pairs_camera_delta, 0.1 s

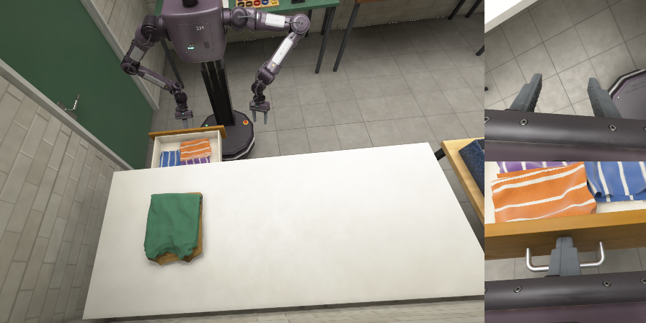R -386 -225 1579, 10 94 33, -100 8 5, 0. L 107 -242 1363, 8 77 63, -86 -26 44, 60. Base. Camera 2014, -9 -45 -89

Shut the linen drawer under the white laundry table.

R: position x=+1 y=+25 z=-13 rotation rx=-1.3 ry=+0.0 rz=+0.1 grip=+2 | L: position x=+0 y=+0 z=+0 | base forward=+0 left=+0 turn_left=+0.0
